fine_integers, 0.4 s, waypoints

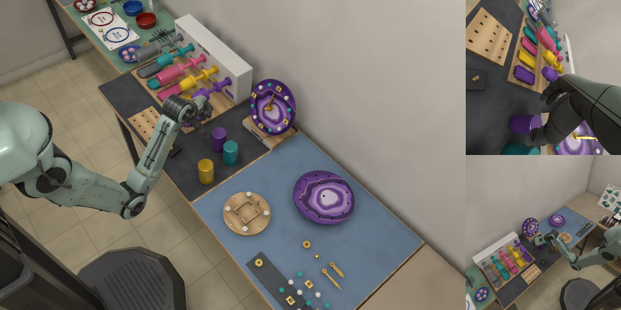R 611 118 146, 34 -28 -90, 55 83 -5, 69, tips 20 12 149, 31 100 150, 8 100 150, -13 48 80. Base. Camera 131 -614 1210, 36 44 -82, 78 -63 1
61053,11785,14638,7639,25973,-2494,6910,1952,1199,14862,3091,10000,15009,803,10038,14975,-1330,4809,7966,0,0,0

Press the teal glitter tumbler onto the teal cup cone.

63591,2999,14541,13489,27384,-613,6906,1965,1137,14864,3022,10023,14982,859,10026,14971,-1332,4808,7977,-7,0,-1
